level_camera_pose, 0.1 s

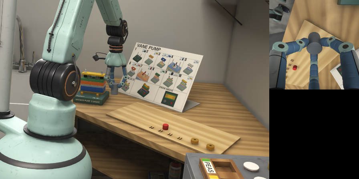R -61 416 1348, 1 100 0, 64 -1 77, 26, tips 0 -20 146, 18 11 146, -18 10 146. Base. Camera 558, 2 31 95, 100 -7 0
R485604587501600500564499577026t500500500i500500500m500500500 B500500500

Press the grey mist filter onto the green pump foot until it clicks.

R473602597500600500555500583011t500525486i469482477m531482477
